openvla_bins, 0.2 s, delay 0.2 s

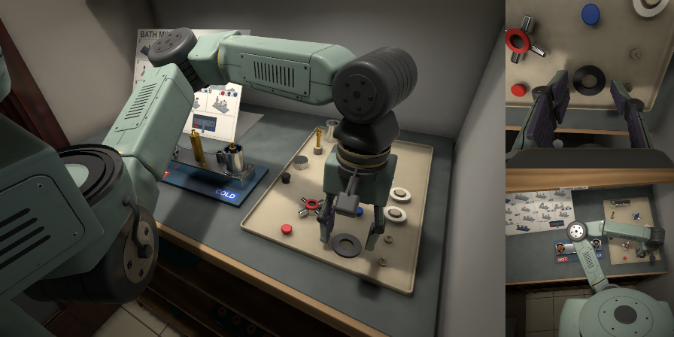R 156 105 452, 9 80 59, 88 21 -43, 56. Base. Camera 403, -9 -80 -59

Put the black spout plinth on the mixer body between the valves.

128 131 131 128 128 128 119 128 128 128
